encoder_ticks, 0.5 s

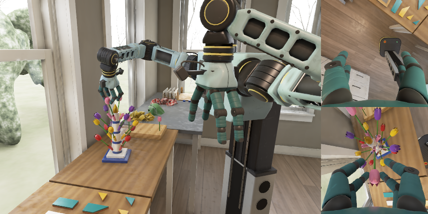R joints 115 52 -113 104 -91 105 95, 461 -321 370, -4 -44 -90, -68 67 -29, 40, tips 19 -28 131, 19 28 131, -19 19 131, -19 -18 132. L joints 127 91 -93 133 -67 115 -44, 297 332 447, 0 0 -100, 0 -100 0, 112, tips 19 66 131, 19 -66 131, -19 -66 131, -19 66 131. Torso joints 812. Base. Camera 537 721 604, -29 -92 -26, -96 30 1
3362,2635,765,3232,1014,3245,3132,40,19,-28,131,19,28,131,-19,19,131,-19,-18,132,3490,3089,986,3559,1290,3351,1553,112,19,66,131,19,-66,131,-19,-66,131,-19,66,131,812,0,0,2048

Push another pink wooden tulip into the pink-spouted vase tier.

3356,2654,753,3254,989,3237,3132,41,18,-28,131,19,29,131,-19,4,127,-19,-5,127,3490,3088,986,3559,1291,3351,1553,112,19,66,131,19,-66,131,-19,-66,131,-19,66,131,812,0,0,2048
